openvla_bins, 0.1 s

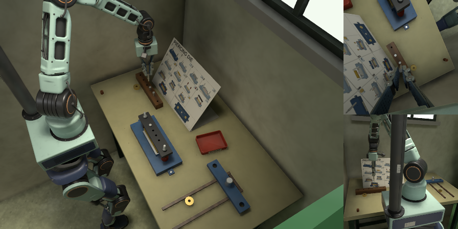R -117 -214 1300, -2 59 80, -97 18 -15, 12. Base. Camera 1099, 2 -60 -80

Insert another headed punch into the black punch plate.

133 141 115 128 128 128 0 128 128 128
